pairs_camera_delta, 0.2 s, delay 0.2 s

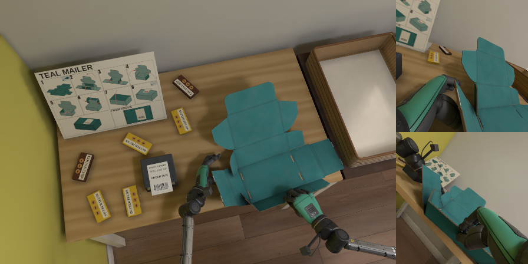R 324 241 1267, -29 -11 95, -45 -86 -24, 0, tips 16 40 124, 22 53 126, 4 51 123, -12 47 122, -28 49 109. L 96 142 1319, 81 -11 58, 38 85 -36, 96, tips 14 10 123, 21 -104 125, 4 -104 125, -12 -105 122, -28 -102 104. Base. Camera 2121, 0 -37 -93

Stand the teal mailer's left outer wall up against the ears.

R: position x=+0 y=-1 z=+0 rotation rx=-1.1 ry=+0.7 rz=-0.2 thumb thumb_x=+2 thumb_y=+32 thumb_z=-16 index index_x=-3 index_y=-24 index_z=-11 middle middle_x=+0 middle_y=-4 middle_z=-2 ring ring_x=+0 ring_y=-5 ring_z=-2 little little_x=+0 little_y=+0 little_z=+0 | L: position x=+13 y=-27 z=+9 rotation rx=+0.3 ry=+5.0 rz=+13.1 thumb thumb_x=+1 thumb_y=+0 thumb_z=+0 index index_x=+0 index_y=+0 index_z=+1 middle middle_x=+0 middle_y=+0 middle_z=+0 ring ring_x=+0 ring_y=+0 ring_z=+0 little little_x=+0 little_y=-1 little_z=-1 | base forward=+0 left=+0 turn_left=+0.0
